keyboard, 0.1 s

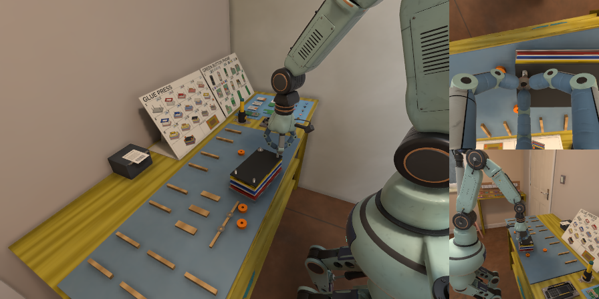R 172 456 632, -1 100 1, -93 -1 -37, 15, tips 0 -16 133, 14 8 133, -13 7 133. Base. Camera 575, -3 58 82, 100 5 0

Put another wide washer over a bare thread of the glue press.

> a1 f2 x15
